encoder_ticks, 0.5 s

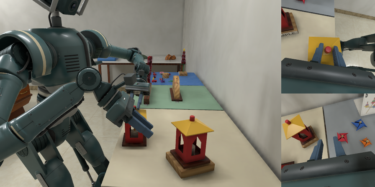R joints 23 50 -18 132 -139 79 30, 480 -235 243, 72 19 -67, 26 -97 0, 30. L joints 59 67 -80 132 -87 42 -30, 322 90 174, 4 -73 -68, -100 -9 3, 28. Torso joints 383. Base. Camera 621 -727 510, -30 91 -30, 95 31 -1
2306,2619,1845,3545,470,2946,2389,30,2721,2808,1143,3553,1055,2526,1703,28,383,0,0,2048

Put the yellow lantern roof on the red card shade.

2306,2619,1845,3545,470,2946,2389,30,2745,2861,1180,3574,1137,2559,1665,60,383,0,0,2048
